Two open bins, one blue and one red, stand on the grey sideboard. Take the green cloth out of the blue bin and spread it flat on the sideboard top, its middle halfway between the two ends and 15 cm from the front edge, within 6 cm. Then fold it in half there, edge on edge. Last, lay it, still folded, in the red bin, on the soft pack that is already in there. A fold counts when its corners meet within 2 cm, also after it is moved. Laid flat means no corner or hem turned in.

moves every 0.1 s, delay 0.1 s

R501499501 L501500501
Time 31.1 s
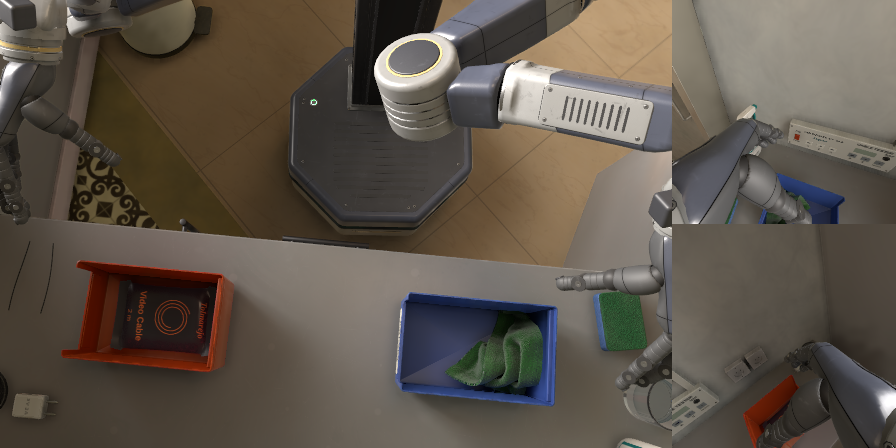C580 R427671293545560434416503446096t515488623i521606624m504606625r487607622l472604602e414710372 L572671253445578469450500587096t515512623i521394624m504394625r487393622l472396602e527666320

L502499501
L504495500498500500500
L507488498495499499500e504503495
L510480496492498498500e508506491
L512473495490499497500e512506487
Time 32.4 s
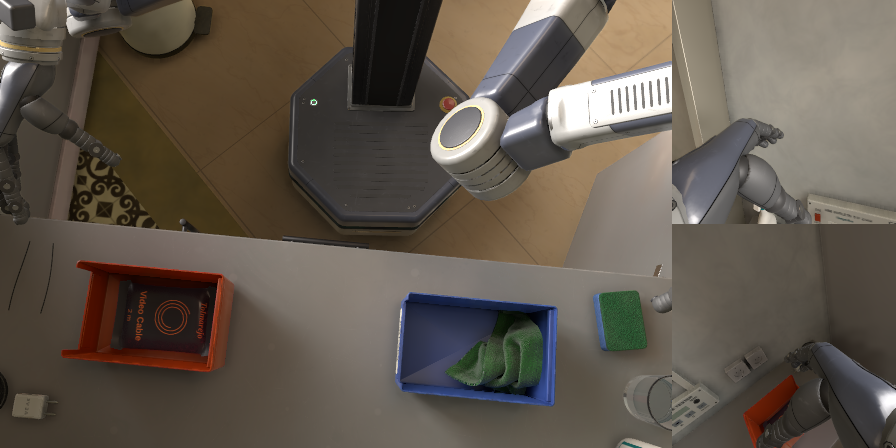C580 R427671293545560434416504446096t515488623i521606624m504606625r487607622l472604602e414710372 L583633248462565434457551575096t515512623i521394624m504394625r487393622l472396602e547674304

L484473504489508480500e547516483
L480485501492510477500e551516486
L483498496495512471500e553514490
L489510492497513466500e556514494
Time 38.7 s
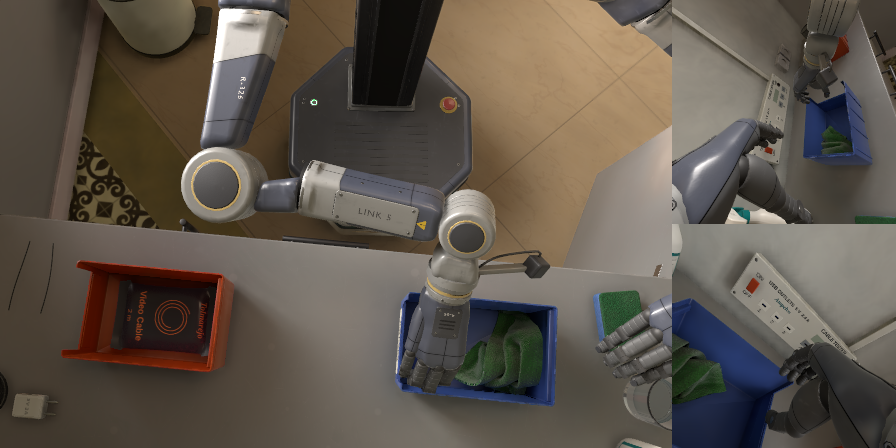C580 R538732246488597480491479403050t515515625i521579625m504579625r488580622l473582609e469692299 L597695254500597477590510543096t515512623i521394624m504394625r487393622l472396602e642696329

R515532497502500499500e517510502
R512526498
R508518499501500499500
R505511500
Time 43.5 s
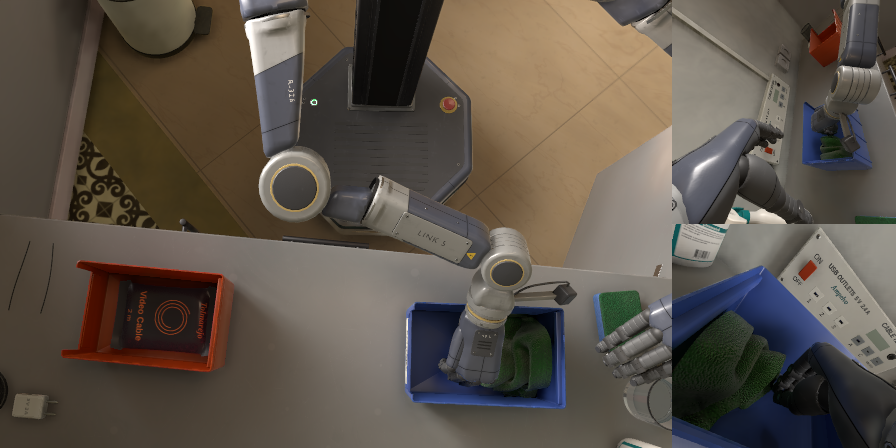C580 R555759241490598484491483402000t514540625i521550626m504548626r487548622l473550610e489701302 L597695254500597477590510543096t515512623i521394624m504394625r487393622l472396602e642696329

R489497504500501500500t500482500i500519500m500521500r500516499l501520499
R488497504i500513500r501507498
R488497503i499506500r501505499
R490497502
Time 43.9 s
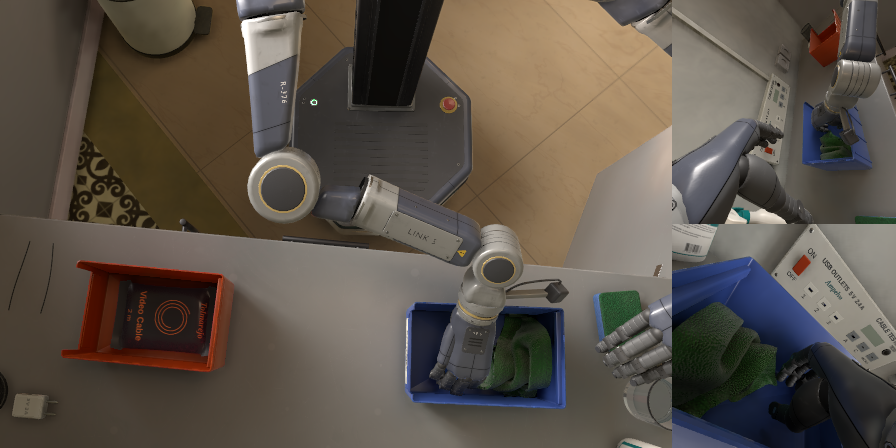C580 R552758242489598484489483402030t515525625i522569626m503570626r487569622l472571610e484701302 L597695254500597477590510543096t515512623i521394624m504394625r487393622l472396602e642696329

R492497502
R492497502
R492496502
R493497502
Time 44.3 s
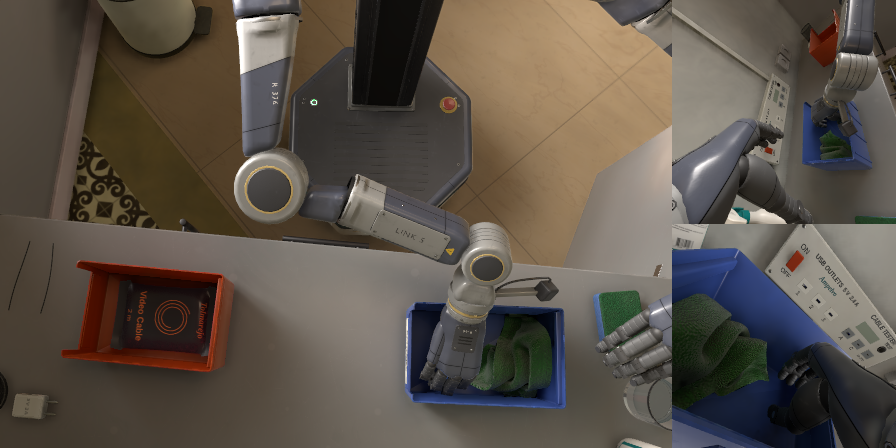C580 R547757243489598484489483402036t515521625i521573626m504573626r488573621l472574609e481702302 L597695254500597477590510543096t515512623i521394624m504394625r487393622l472396602e642696329

R495498502e497498499
Re500496498
R499498501
hold
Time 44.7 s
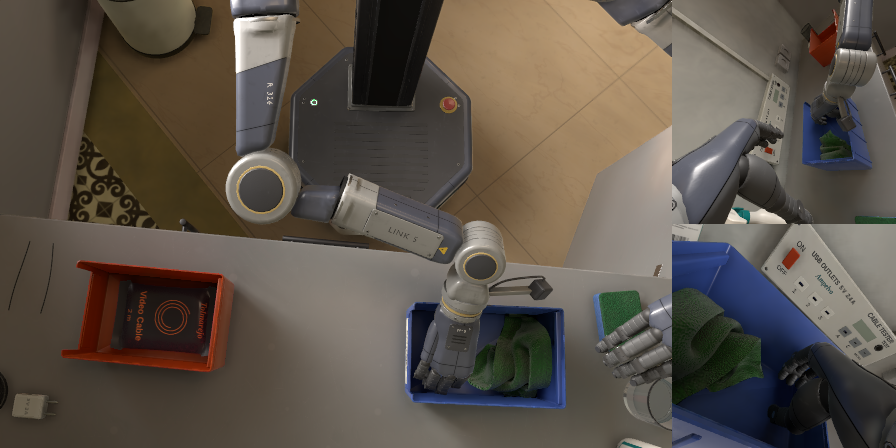C580 R545756243489598484489483402036t515521625i521573626m504573626r488573621l472574609e479701301 L597695254500597477590510543096t515512623i521394624m504394625r487393622l472396602e642696329

hold
R500500500499503499500
R502501500499507497500
R505503500499511495500
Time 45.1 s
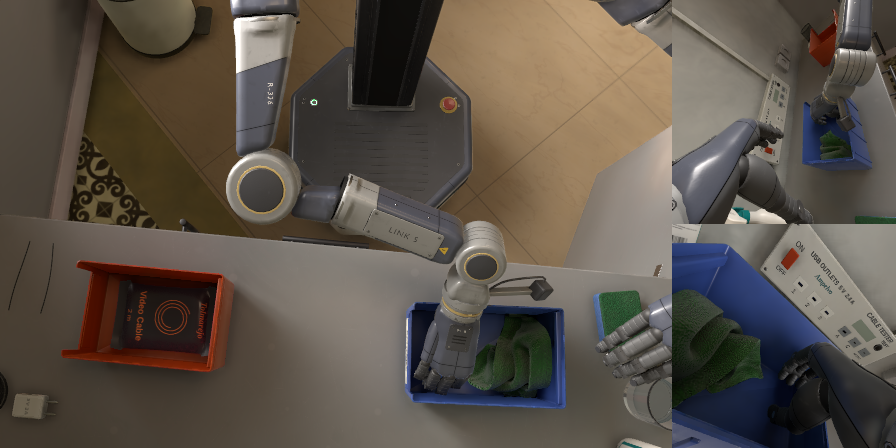C580 R546756243489598484488483402036t515521625i521573626m504573626r488573621l472574609e479701301 L597695254500597477590510543096t515512623i521394624m504394625r487393622l472396602e642696329

R506504498499514494500
R507505498499516493500
R507504498498517492500
R507504499498517493500
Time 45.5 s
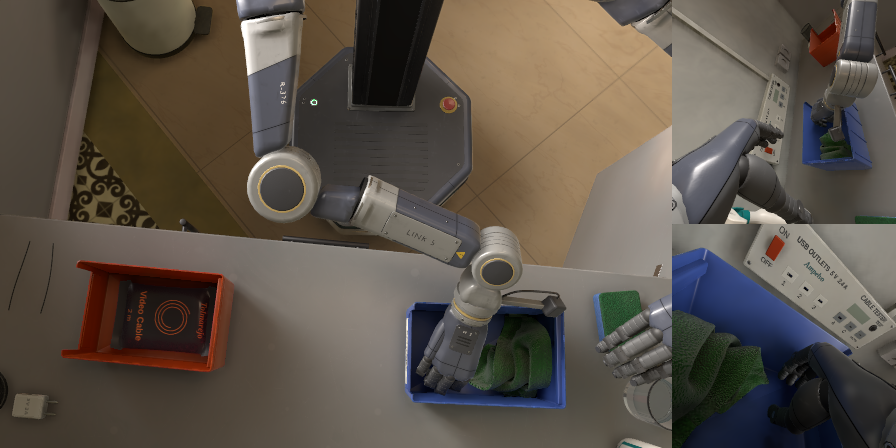C580 R549758242495599484467483407036t515521625i521573626m504573626r488573621l472574609e486703303 L597695254500597477590510543096t515512623i521394624m504394625r487393622l472396602e642696329

R507504498498516493500
R508504498498513495500
R509504498499509497500
R511504498499504498500
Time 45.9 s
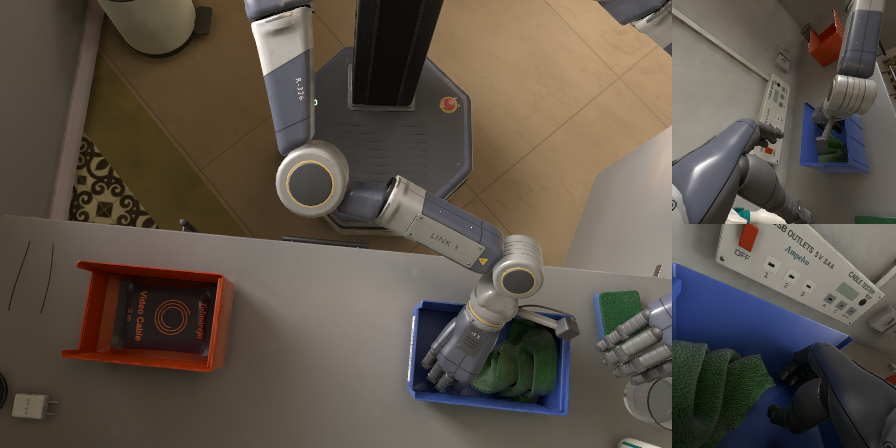C580 R553759241501598483445486418036t515521625i521573626m504573626r488573621l472574609e496703305 L597695254500597477590510543096t515512623i521394624m504394625r487393622l472396602e642696329

R511503498
R508503499
R505502499498500501500
R502502500
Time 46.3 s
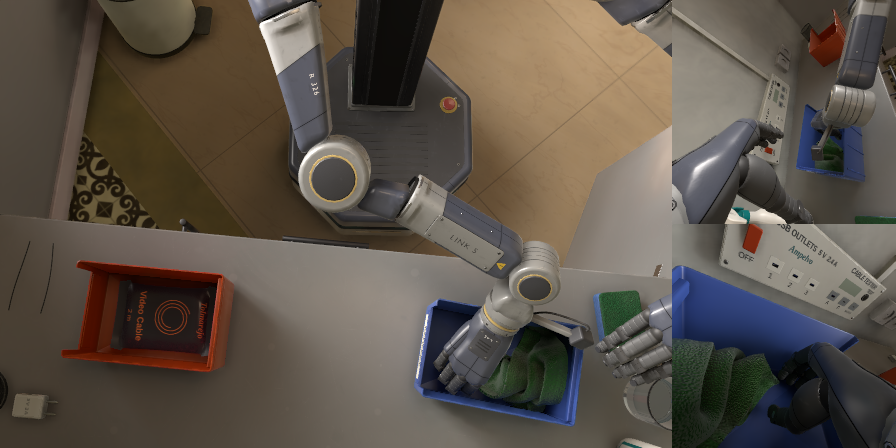C580 R557760240503599483441488420036t515521625i521573626m504573626r488573621l472574609e502702306 L597695254500597477590510543096t515512623i521394624m504394625r487393622l472396602e642696329

hold
hold
hold
R496502502
R494502503
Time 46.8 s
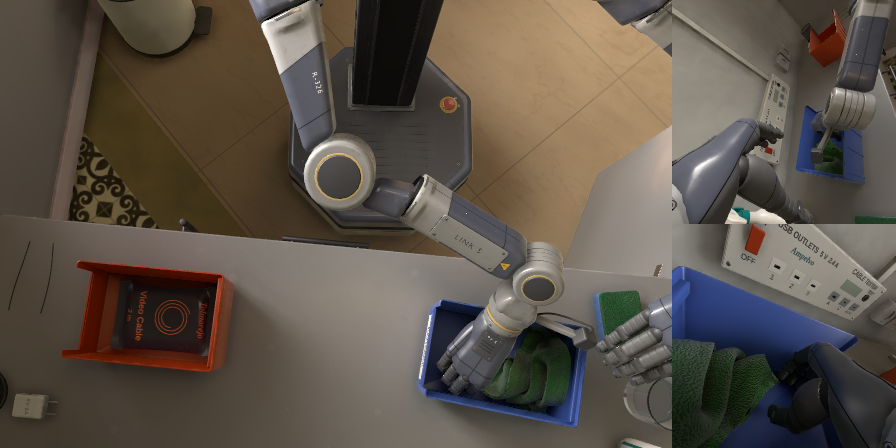C580 R558760240503599483441488420036t515521625i521573626m504573626r488573621l472574609e504701306 L597695254500597477590510543096t515512623i521394624m504394625r487393622l472396602e642696329

R490502504
R488502506e487503497
R487502507e485503497
R486502507e485504498
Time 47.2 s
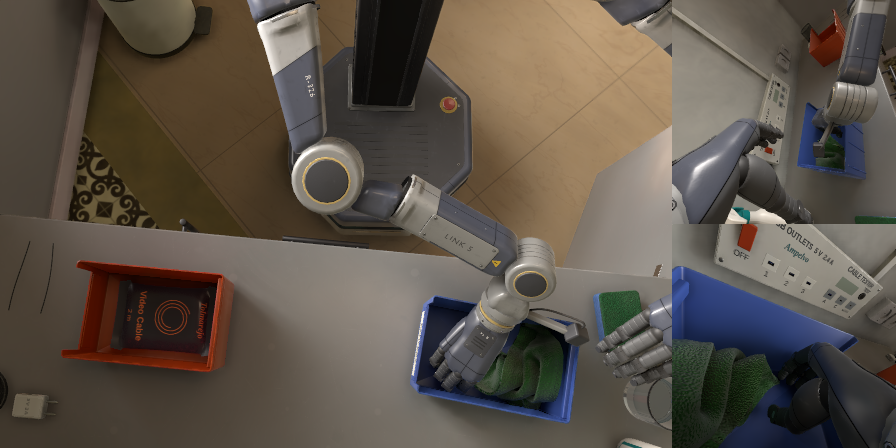C580 R555760241502599483441488420036t515521625i521573626m504573626r488573621l472574609e499702305 L597695254500597477590510543096t515512623i521394624m504394625r487393622l472396602e642696329

R487502506
R490502506
R494501504499499500500
R496500502500499500500
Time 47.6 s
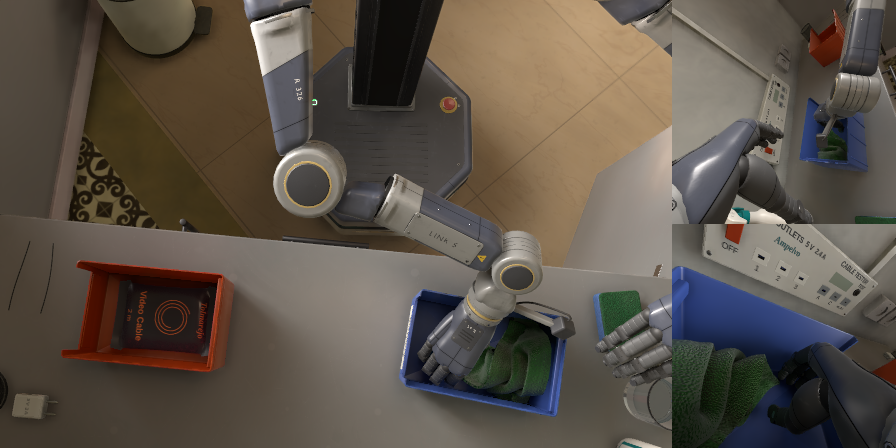C580 R551760243502599483441488420036t515521625i521573626m504573626r488573621l472574609e494704304 L597695254500597477590510543096t515512623i521394624m504394625r487393622l472396602e642696329

R497498501501500499500
R498495501502501497500
R499494501503503496500
R500495502503505497500
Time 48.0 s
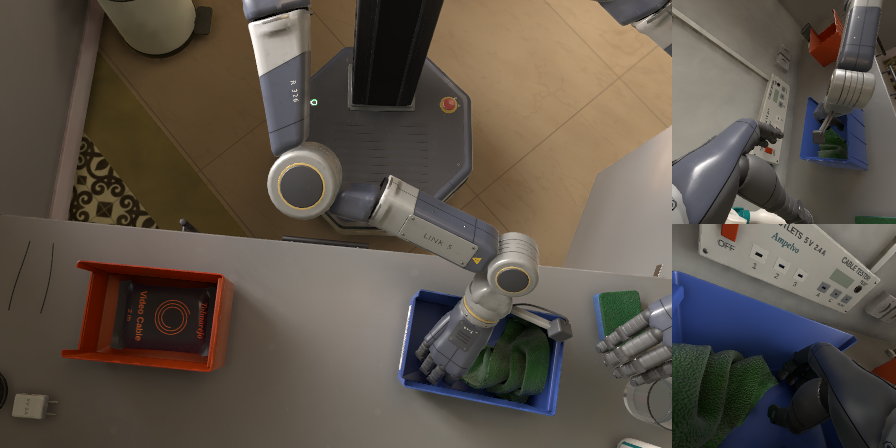C580 R550759244505599486440492421036t515521625i521573626m504573626r488573621l472574609e492704304 L597695254500597477590510543096t515512623i521394624m504394625r487393622l472396602e642696329

R501497502502506497500
R501498502501505498500
hold
R499499501
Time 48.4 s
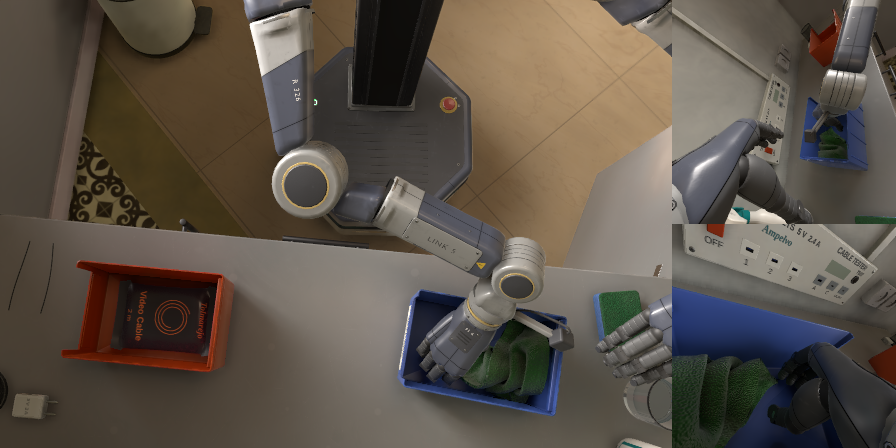C580 R551758244508599488434496425036t515521625i521573626m504573626r488573621l472574609e494703304 L597695254500597477590510543096t515512623i521394624m504394625r487393622l472396602e642696329

hold
hold
R499501500
R499504499501501499500
R500507497501502499500
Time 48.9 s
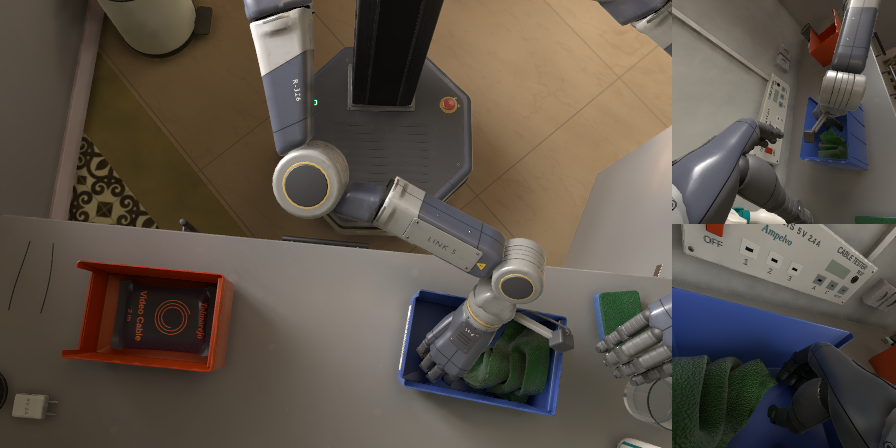C580 R551758244508599488433496425036t515521625i521573626m504573626r488573621l472574609e494703304 L597695254500597477590510543096t515512623i521394624m504394625r487393622l472396602e642696329

R501508496501502500500
R504506496501502500500
R508503498501501500500t500506500i500494500m500495500r500497500l500495500
R508500499t500507500m500494500r500496500l500494500
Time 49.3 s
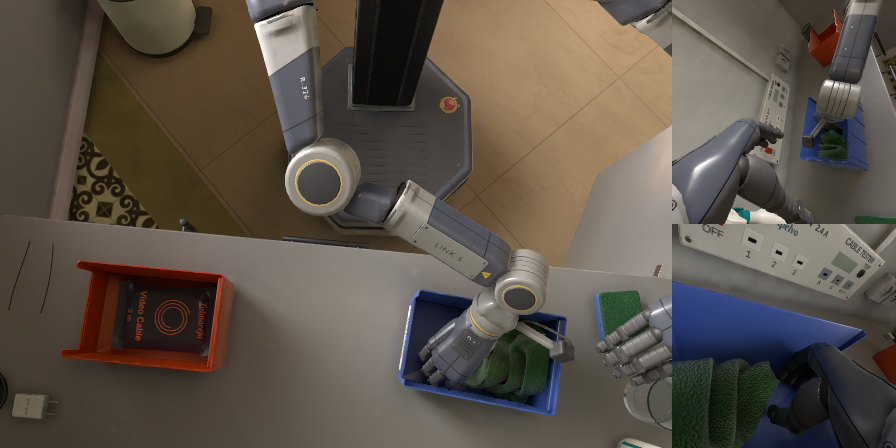C580 R552761242508599490431498427036t515522625i521572626m504573626r488573621l472574609e498703305 L597695254500597477590510543096t515512623i521394624m504394625r487393622l472396602e642696329

R507498499t500506500i500493500m500494500r500496500l500495500
R504497499t500506500i500493500m500494500r500496500l500495500
R502497499t500505500i500493500m500494500r500496500l500495500
R501497500t500505500i500493500m500494500r500496500l501495500
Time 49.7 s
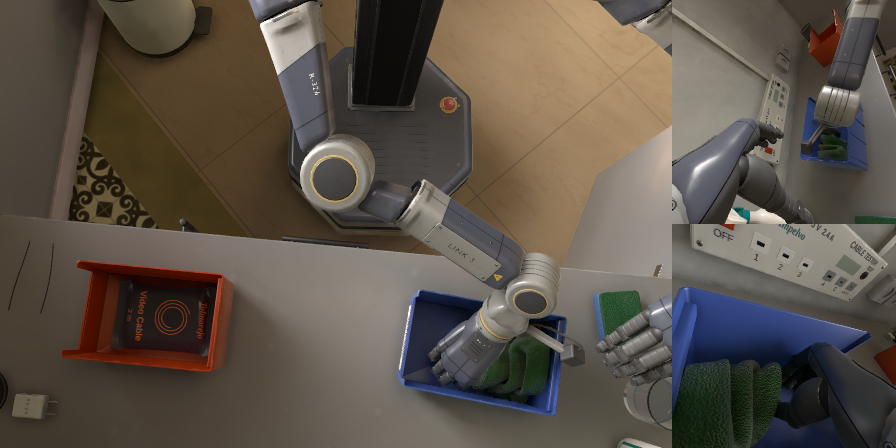C580 R555761241507599491431498427019t515530625i521563626m504564626r488567621l472567609e503701306 L597695254500597477590510543096t515512623i521394624m504394625r487393622l472396602e642696329

R500497501t500505499i500493499m500494499r500496500l501495500
R499498501t500505499i500493499m500494499r500496500l500495500
Rt500505500i500493500m500494500r500496500l500495500
R499499501m500495500r500496500l500495500
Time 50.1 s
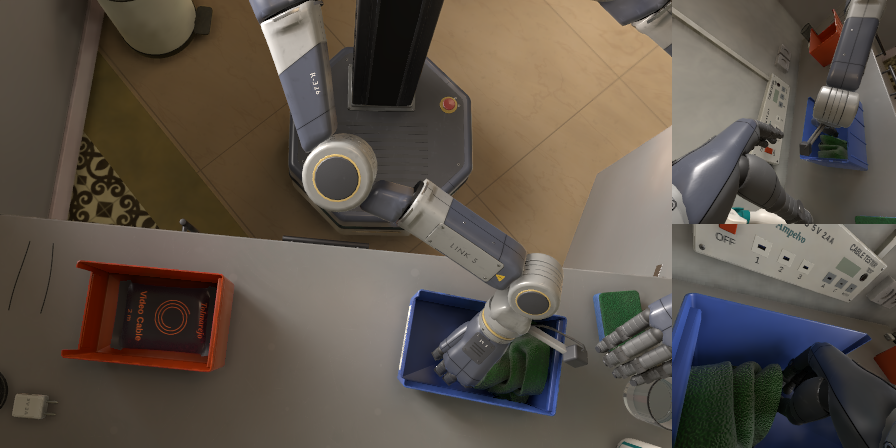C580 R556760241508599491431498427005t515536624i521555625m504556625r488562621l472560609e503701306 L597695254500597477590510543096t515512623i521394624m504394625r487393622l472396602e642696329

Rt500503500i500493499m500495500r500496500l500495500
Rt500505500m500495500r500496500l500495500
Rt500505500m500495500r500496500l500495500
Rt500506500i500497499m500496500r500496500l500495500
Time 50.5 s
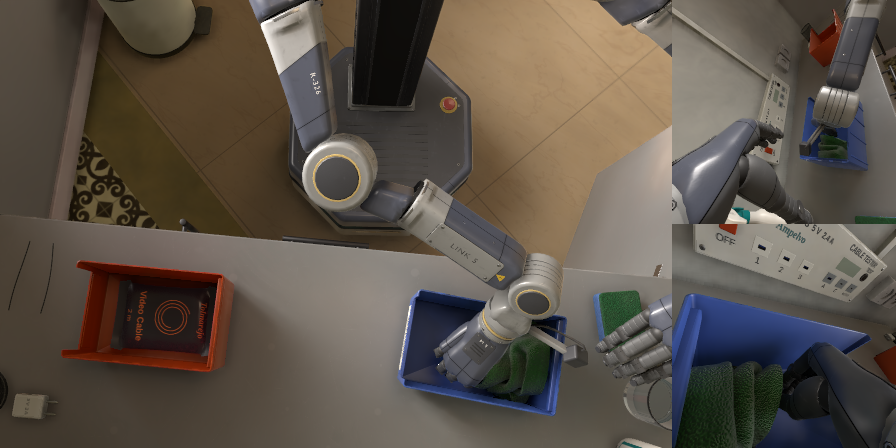C580 R556760241508599491431498427000t515539625i521550625m504550626r488557621l472554609e504701306 L597695254500597477590510543096t515512623i521394624m504394625r487393622l472396602e642696329

Rt500507499r500496500l500496500
Ri500498499r500494500
Rt501508497i499495498m501497499r500493500
Rt501513495i499492497m501496498
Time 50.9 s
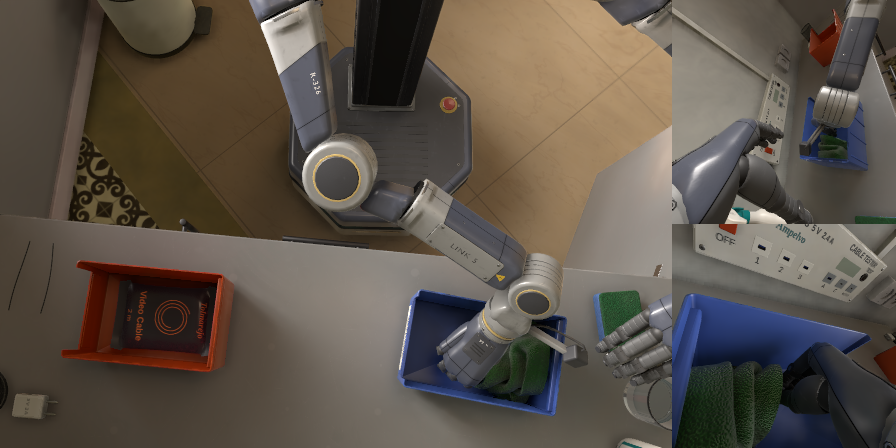C580 R556760241508599491431498427000t515541625i522551626m504548626r488551622l472549609e503701306 L597695254500597477590510543096t515512623i521394624m504394625r487393622l472396602e642696329

R497497502500498501500t501515494i499490496m501495497
R495496503500495501500
R493493504499491502500
R491491505499488503500
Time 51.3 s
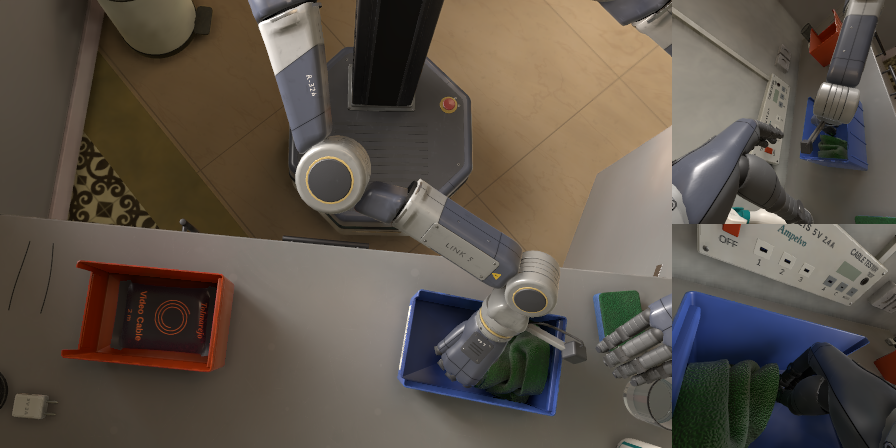C580 R555759241507599491435497424000t515543624i522551626m504547626r488547621l472549609e501701305 L597695254500597477590510543096t515512623i521394624m504394625r487393622l472396602e642696329

R490489505500486504500e476499493
R490489506500486504500
R490489506499486504500
R490490506499487504500
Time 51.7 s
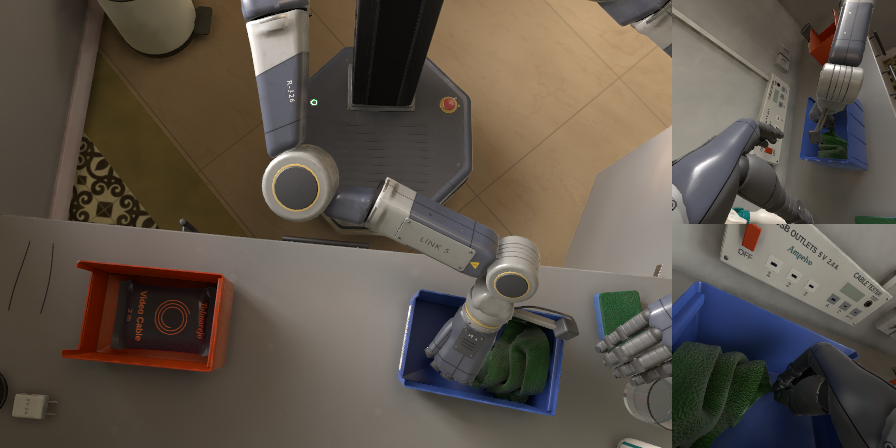C580 R551755243503600491452493412000t515543624i522551626m504547626r488547621l472549609e491702303 L597695254500597477590510543096t515512623i521394624m504394625r487393622l472396602e642696329

R493492505500490503500
R495495503500494501500t500503499i499498499m500502499r500504500l500504500
R497497502500497500500
Rt500504499i499497499
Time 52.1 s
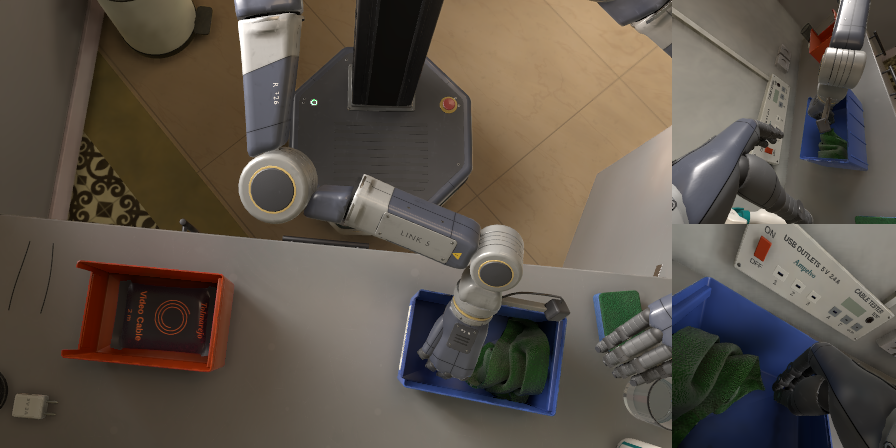C580 R548752244500600490465491407000t515543625i522552626m504549625r488549621l472551609e483702302 L597695254500597477590510543096t515512623i521394624m504394625r487393622l472396602e642696329

hold
hold
R499500501500500500500t501503499
hold
Rt500503499i500497499
R500499501
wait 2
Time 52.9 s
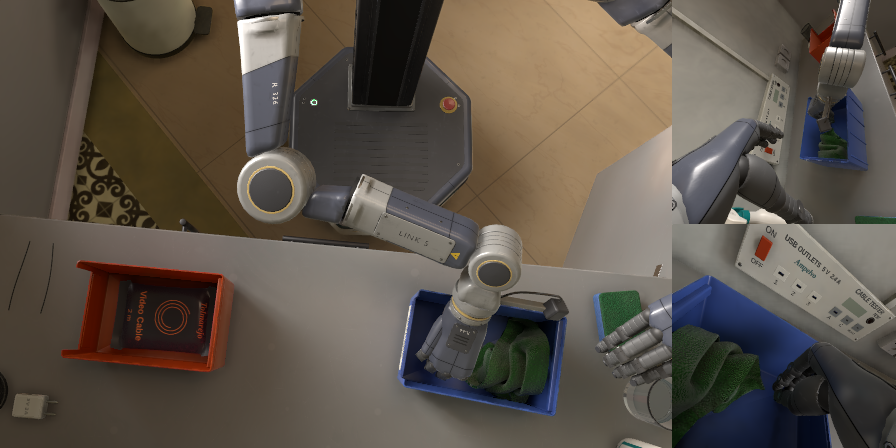C580 R548752245500600491465491407000t515543625i522552626m504550625r488551621l472553609e483702302 L597695254500597477590510543096t515512623i521394624m504394625r487393622l472396602e642696329

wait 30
Rt500503498
hold
hold
Rt500504499 Lt500499500i500501500m500501500r500501500
R499499501500503499500t500501499i500500499m500502500r499502500l500502500 Lt500491501i500509501m500509500r500509500l500507504
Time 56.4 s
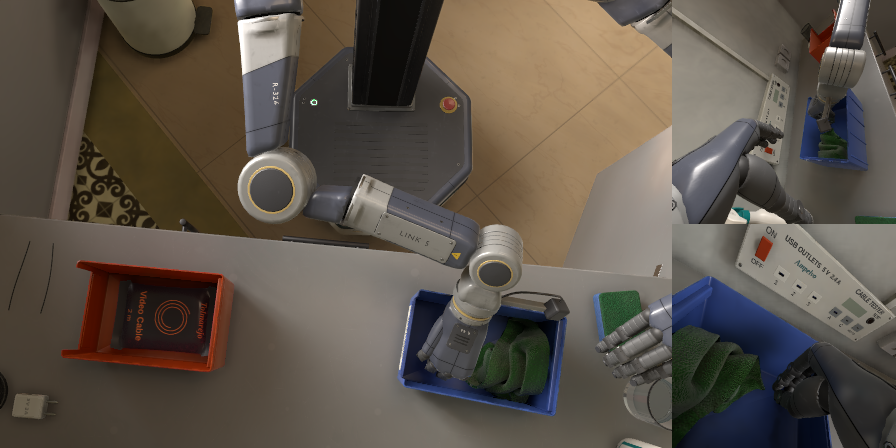C580 R548752245500600491465491407000t515542624i522552626m504550625r488551621l472553609e483702302 L597695254500597477590510543096t515512623i521394624m504394625r487393622l472396602e642696329

R500500500500507499500t500492500i500511501m500508500r499509501l499507501 Lt500488501i500513501m500512500r500512500l500509505
R501501499500512498500t500483501i501515501m500512501r500515501l500514500 Lt500485501i500513501m500512500r500512500l501509504
R502501498500516497500t500482500i499513499m500514500r501511500l501515500 Lt500487500i500512500m500512500r500512500l501510504
R502501498500517496500t500489500i499509499m500512500r501508499 Lt500488500i500511500m500512500r500512500l500508502
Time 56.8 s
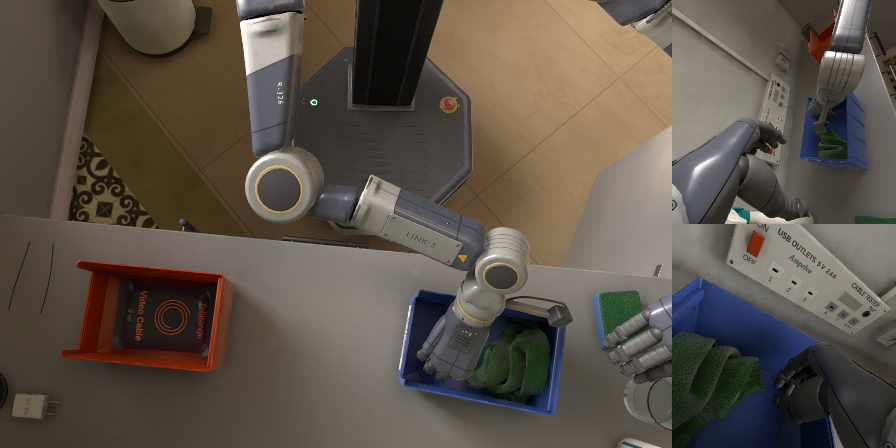C580 R549753244501600491456492411009t515535624i522561627m504557625r487560622l471560610e486702302 L597695254500597477590510543078t515499624i521408626m504406625r488405622l472405607e642696329

R502501498500518496500r500506500l501506500 Lt500494500i500509500m500511500r500511500l500509501
R502501498500518496500i500502500e523493502 Lt500495500i500504500m500505500r500505500
R503502498500518496500 Lt500499500i500501500m500500499r500503500l500504500
R502502498500518496500 Lt500494500i500502500m500501500
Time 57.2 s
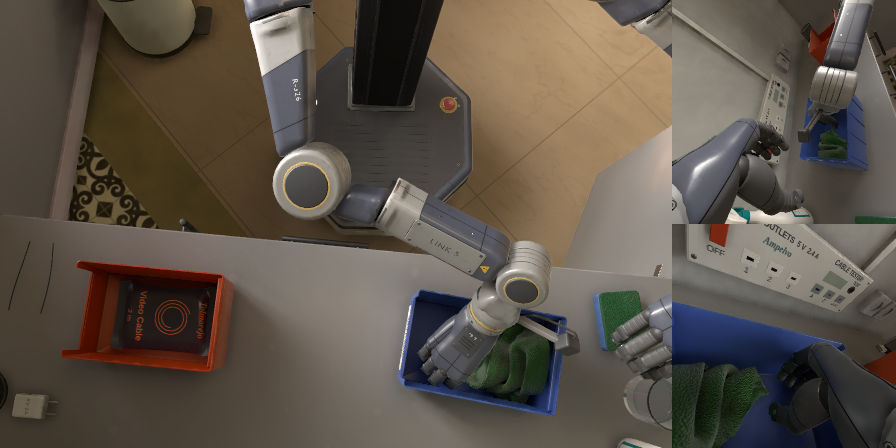C580 R550753243505599490433496426030t515524624i521570626m504569625r488569622l473572610e495701303 L597695254500597477590510543055t515488624i521419626m504419625r488418622l473416609e642696329

R502502498500518496500 Lt499500500i500501500m500501500
R503502498500516497500 Lt500495499i500504499m500503500
R504504498500512497500 Lt500501500i500500499
R505507498500507498500 Lt500501500i500499500m500501500
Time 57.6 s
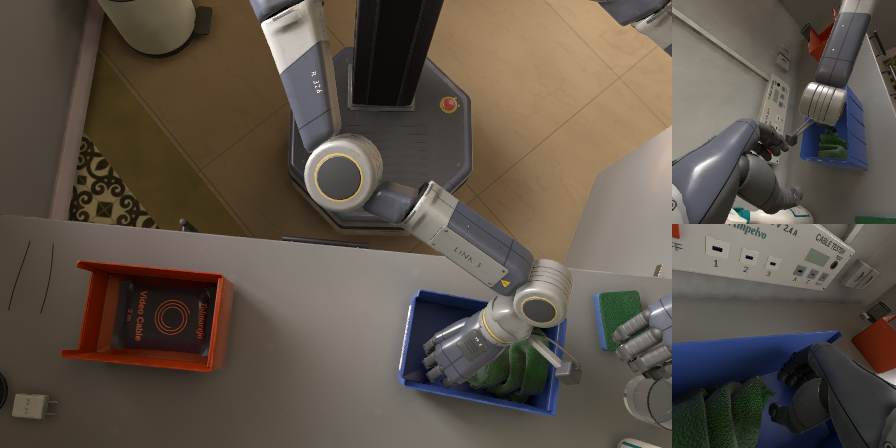C580 R552755241507599489416500446031t515524624i521569625m504569625r488570622l473572610e506698306 L597695254500597477590510543050t515485624i521422625m504420625r488420622l472418609e642696329

R504510498
R504511499
R502511500
R501509501
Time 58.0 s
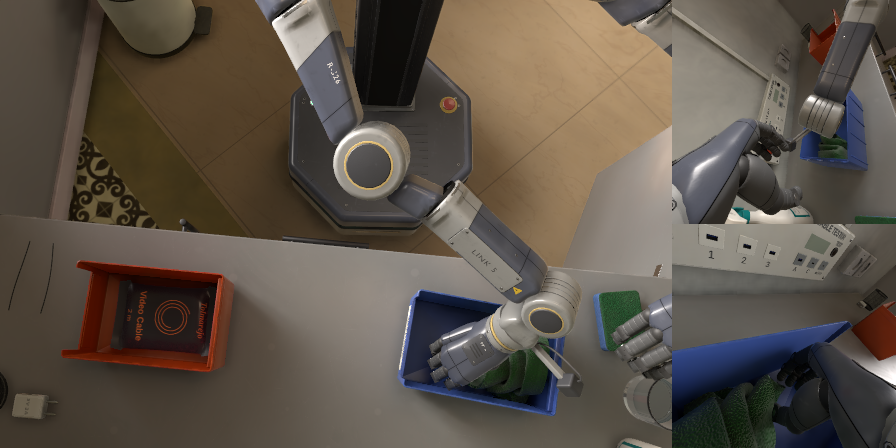C580 R554759240508599489412502452031t515524624i521569625m504569625r488570622l473572610e515696309 L597695254500597477590510543051t515486624i521420625m504421625r488420622l472418609e642696329

R500505502
R499502502
hold
hold
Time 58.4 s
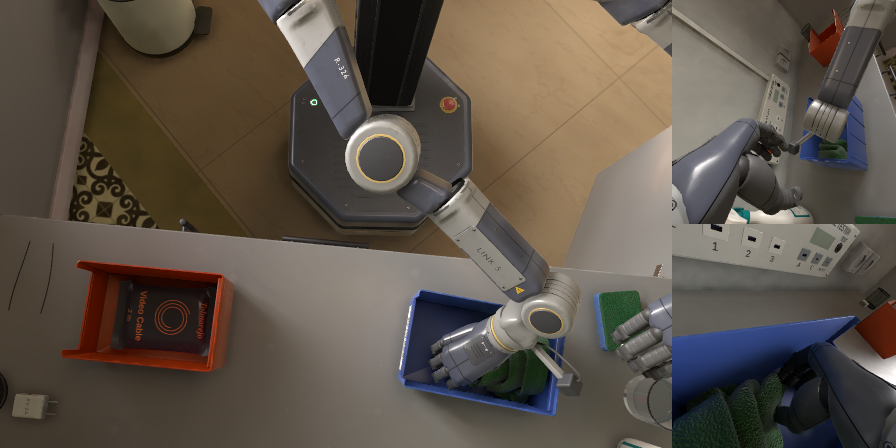C580 R555762239508599489413502451030t515524624i521569625m504569625r488570622l473572610e517696311 L597695254500597477590510543051t515486624i521420625m504421625r488420622l472418609e642696329

Rm499500501
Rt501500501
Rm499501501 L498499501
hold
Rm500501501 L498499501
Rt501500500
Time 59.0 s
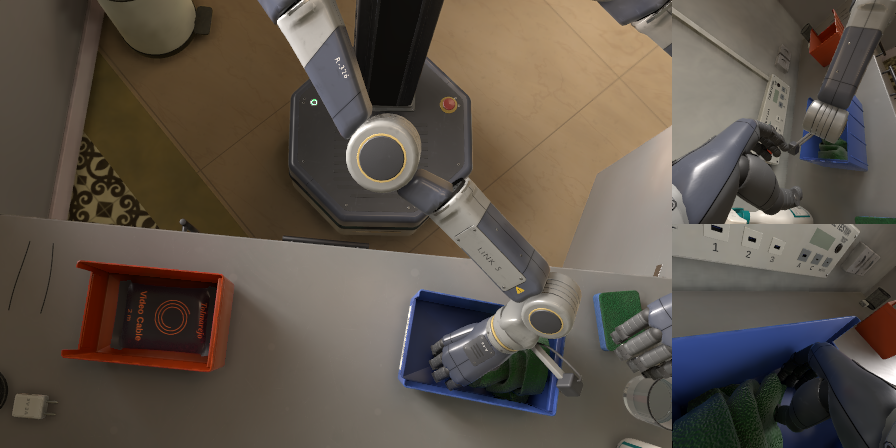C580 R555762239508599489413501451030t515524625i521569625m504569625r488570622l473572610e518696311 L597695254500597477590510543051t515486624i521420625m504421625r488420622l472418609e642696329

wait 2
Rt500506500i500495500m500495500r500494500l500496500
hold
R500502503t500506500i500495500m500495500r500494499l500495500
R500502503501500499500t500506499i500495500m500495500r500494499l500495500
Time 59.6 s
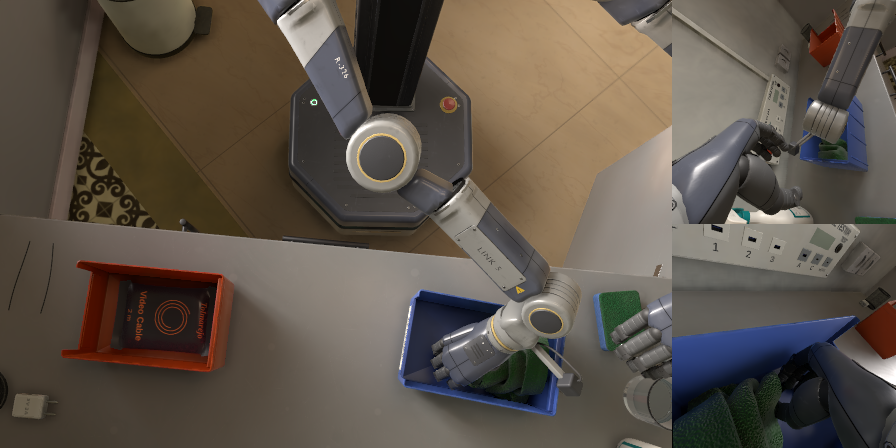C580 R555762239508599489413502451021t515528625i521565625m504565625r488565622l473568610e518696311 L597695254500597477590510543051t515486624i521420625m504421625r488420622l472418609e642696329

Rt500506499i500495500m500495500r500495500l500495500
R499501502500500499500t500505500i500494500r500496500l500494500
R499501503500500499500i500494500m500496501r500495500l500494500
R499501503501500499500t500504500i500494500m500496501r500495500l500494500
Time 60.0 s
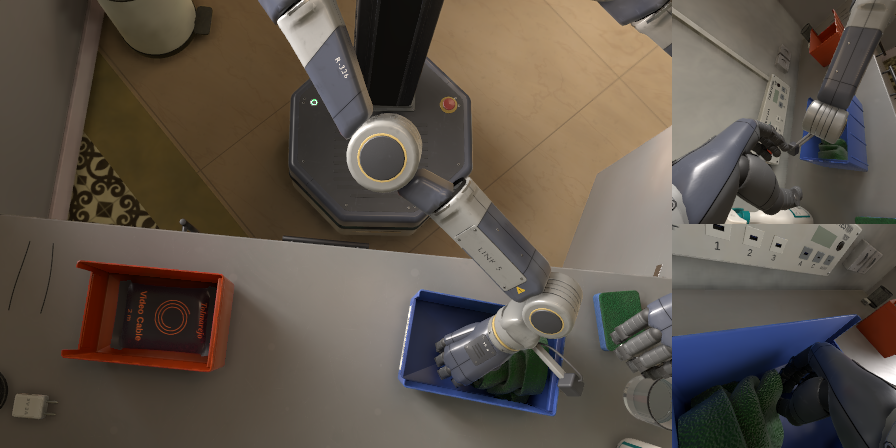C580 R556762240510599489413503451010t515534625i521559626m504559625r488559622l472561610e518695311 L597695254500597477590510543051t515486624i521420625m504421625r488420622l472418609e642696329

R499502503501500499500t500505500i500494500m500495501r500495500l500494500
R500502503t500506500i500493500m500495500r500495500l500494500
R500502503500500499500t500506500i500493499m500495500r500495500l500494499
Rt500508499i499493498m500495500r500495500l500494499
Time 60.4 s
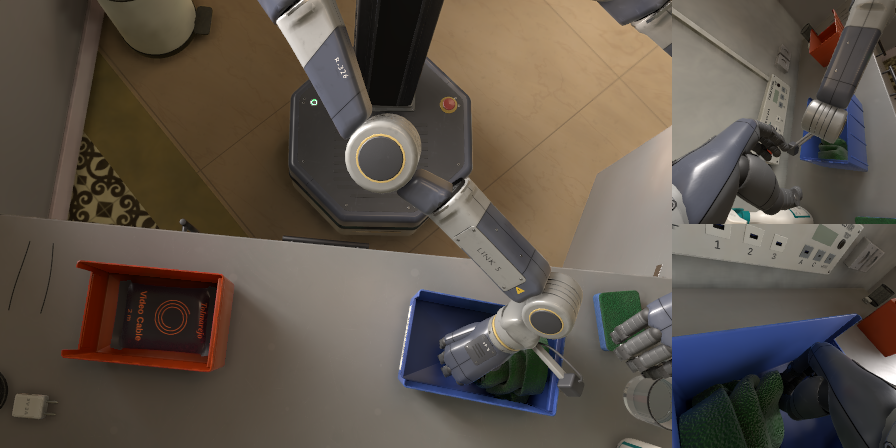C580 R556762240511599490413504451000t515538625i522553627m504553625r488552622l472554610e517695311 L597695254500597477590510543051t515486624i521420625m504421625r488420622l472418609e642696329

Rt500508499i499496499m500495500r500496500
R498502502t500507498i499493498m500499500
Rt501512496i499490497m500498499
Rt501517494i499488496m501497498
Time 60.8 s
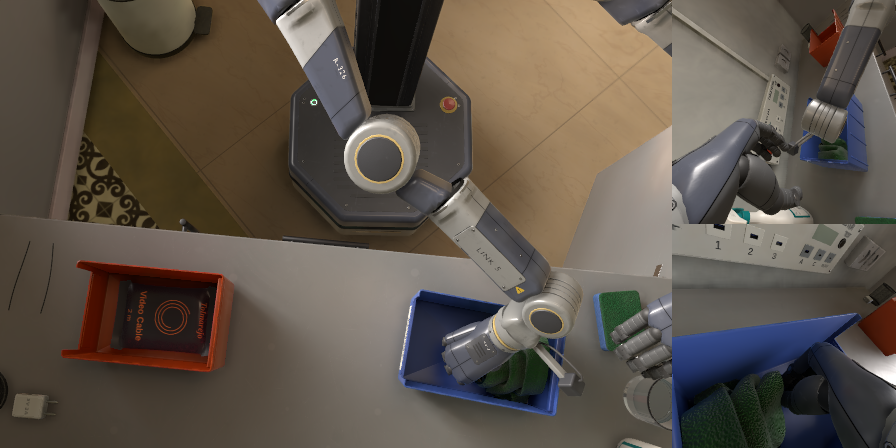C580 R557761240511599490413505451000t515540626i522552626m504549626r488547622l472549609e517696311 L597695254500597477590510543051t515486624i521420625m504421625r488420622l472418609e642696329

hold
hold
Rm500497498
hold
R497501502t502511496i498494498m500500499r500502500l500502501
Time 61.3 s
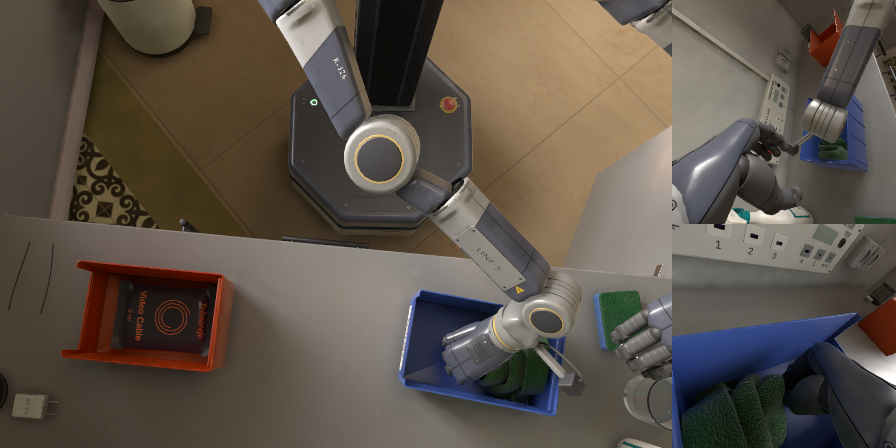C580 R557762240511599490413505451000t514543625i522549625m504549625r488547622l472549609e517696311 L597695254500597477590510543051t515486624i521420625m504421625r488420622l472418609e642696329

R495499502t502497499i499506501m500510501r500507500l498511502
R492496503500499500500t501480501i501519501m500519501r499526502l499522501
R489492504500498501500t502481501i501522501m500521501r499528502l501523500
R488489505500494502500t501481500i499523498m500514499r500518499l502515499
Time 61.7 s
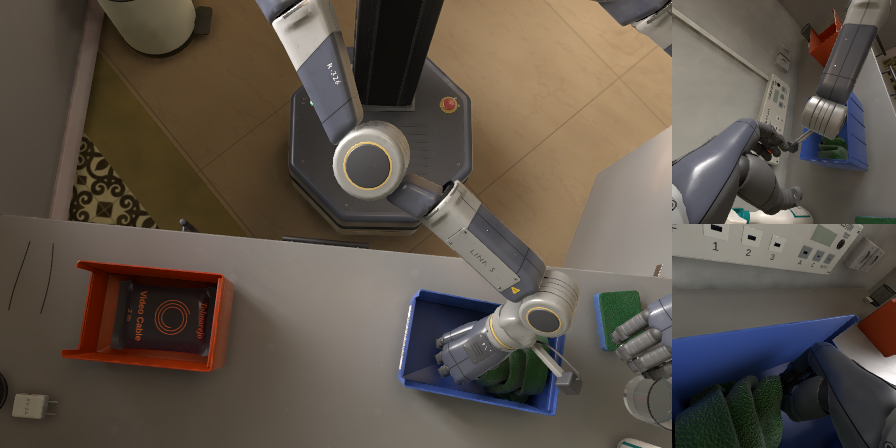C580 R555760241511599490413505451014t515532625i522559627m504563626r487564623l470565611e514697309 L597695254500597477590511543051t515486624i521420625m504421625r488420622l472418609e642696329

R489487506500490503500t500491499i499512498m500508499r501505498l502508499
R489487507500487504500i499504499e473503491
R489487507500485505500
R489487507500484505500 L499500501
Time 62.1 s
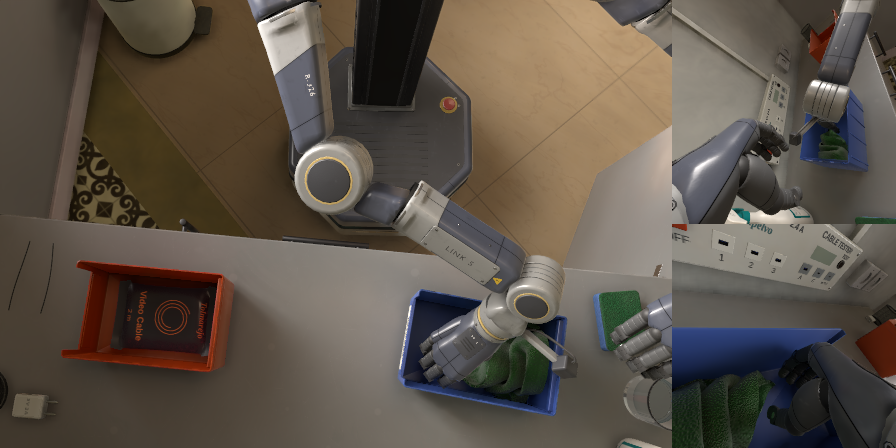C580 R550755243507599491422501437040t515520624i521575625m504574625r488575622l473577610e502700305 L597695254500597477590510543051t515486624i521420625m504421625r488420622l472418609e642696329

R490487507500484505500
R490487507500485504500
R490488507500485504500
R491490506500487504500
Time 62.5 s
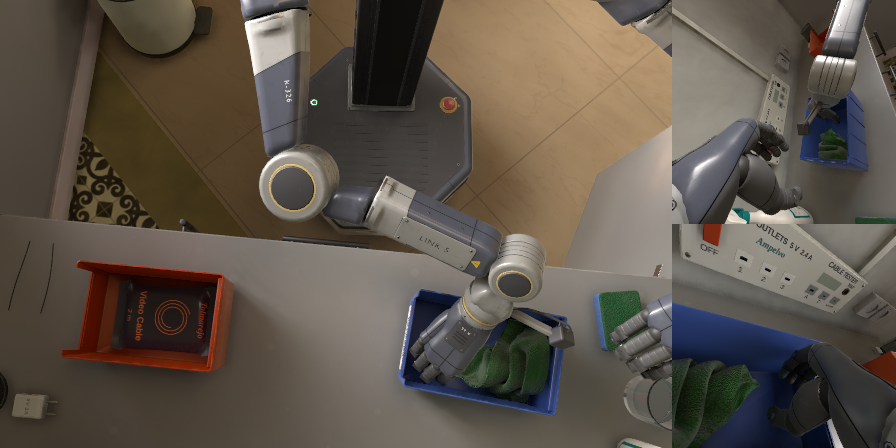C580 R546750246502600492439495421040t515520624i521575625m504574625r488575622l473577609e490701302 L597695254500597477590510543051t515486624i521420625m504421625r488420622l472418609e642696329

R494492504500491503500
R497495502500495502500
hold
R499499501
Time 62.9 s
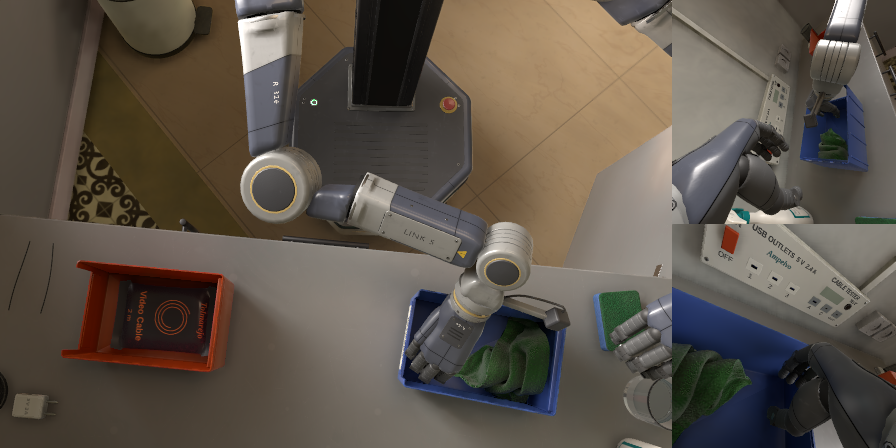C580 R544747247499600492450493414040t515520624i521575625m504574625r488575622l473577609e484701302 L597695254500597477590510543051t515486624i521420625m504421625r488420622l472418609e642696329

hold
hold
R497495502499498500500t500495500i500505500m500505500r500505500l500505500 L498500501500501499500t500492500i500508500m500508500r500508500l500508500
R495489502498496501500e492495497 L497500500500503498500t500498500i500501500m500500501r500506500l500506500
R492480503497493502500e486490495 L495501499500505498500t501493500i500503500m500501500r500506500l500505500
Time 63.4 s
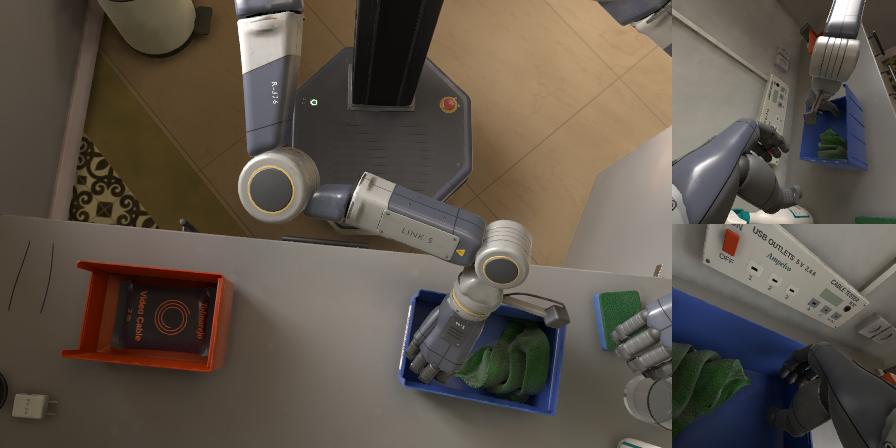C580 R544746247499600492451492413045t515517624i521577625m504577625r488578622l473580610e483701302 L597695254500597477590510542043t515482624i521425625m504425625r488424622l472422609e642696329

R489473505497490503500t500498500 L494502499500508497500t500496500i500505500m500505500r500505500l500505500
R483469508495488503500 L492503498500510496500i500505500m500506500r500505500l500505500
R477469512494486503500 L491504498500512495500t500496500i500505500m500505500
R469473517495486501500 L491504498500512495500t500498500i500501500m500501500
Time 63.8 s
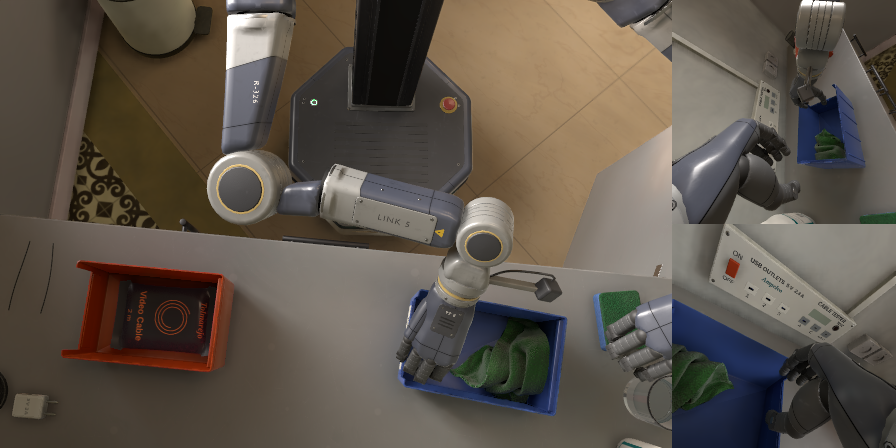C580 R538734249497599485466484407050t515514624i521579625m504579625r488580622l473582609e474697300 L594697253502597477595505530035t515478624i521429625m504429626r488430622l472428609e641694326

R463479520495487500500e447498511 L490505497500512495500t500493499i500504499m500502499
R458485523495488499500e442501519 L487509496499513494500t500499500i500501500m500501500
R456488525495488498500e439504528 L483514496499514493500t500495499i500503500m500502500
R455489526495488497500e438505537 L478520495498514493500t500499500i500499500m499500500
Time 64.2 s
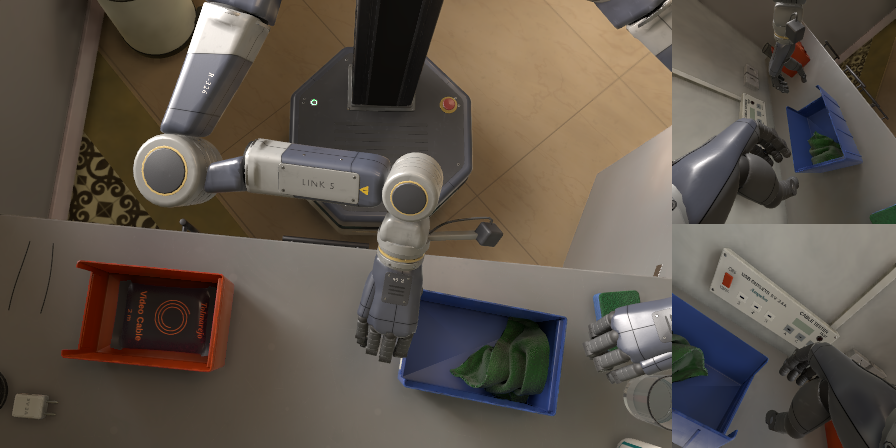C580 R521726257501597476485477404050t515514624i521579625m504579625r488580622l473582609e452696305 L590700251506597476599497511028t515474624i521431625m504430625r488431622l472429609e637692321

R454489526495488497500e439504547 L473525493498514492500t500501500i500500501m500501500
R454491526496489497500e442504557 L469529492498515492500t500503501i500499500
R453493525496490497500e446502568 L467531492497515492500
R452494524497490496500e453499579 L468532493497514492500
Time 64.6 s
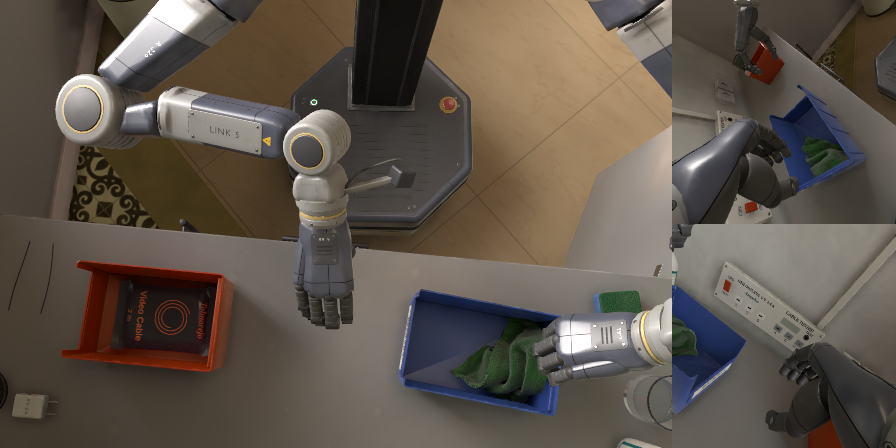C580 R502722268510595470501470405050t515514624i521579625m504579625r488580622l473582609e425698325 L578712247511595471598485488028t515474624i521432625m504431625r488431622l472429609e631693315

R453495524498491495500e460495588 L472532493497512493500
R453495524498492495500e472486590 L477532494498510495500
R455496523498492495500e483475587 L482532495498507496500
R462496519498493495500e492467571 L487532496499504498500
